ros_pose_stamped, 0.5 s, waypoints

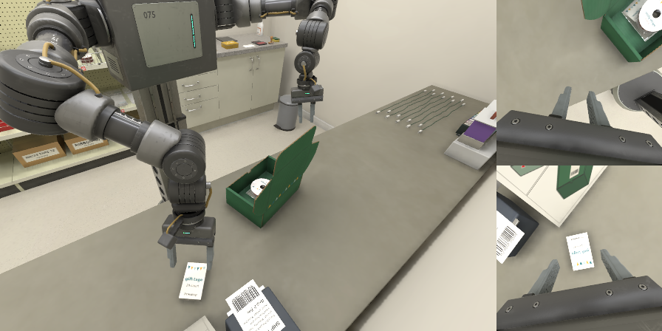R 625 -306 86, 24 -25 -94, -73 -69 0, 78. L 503 311 200, 22 2 -97, -75 -64 -18, 31. Camera 883 -397 630, -52 54 -66, 69 72 4
right_pose: {position: {x: 0.6246, y: -0.3061, z: 0.0857}, orientation: {x: 0.904, y: -0.390, z: 0.162, w: 0.070}}
right_gripper: {position: 0.0778}
left_pose: {position: {x: 0.5026, y: 0.3113, z: 0.1995}, orientation: {x: -0.900, y: 0.421, z: -0.097, w: 0.056}}
left_gripper: {position: 0.0305}

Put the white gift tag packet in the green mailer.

right_pose: {position: {x: 0.6332, y: -0.3141, z: 0.0171}, orientation: {x: 0.901, y: -0.396, z: 0.161, w: 0.071}}
left_pose: {position: {x: 0.5030, y: 0.3111, z: 0.1994}, orientation: {x: -0.900, y: 0.421, z: -0.097, w: 0.056}}
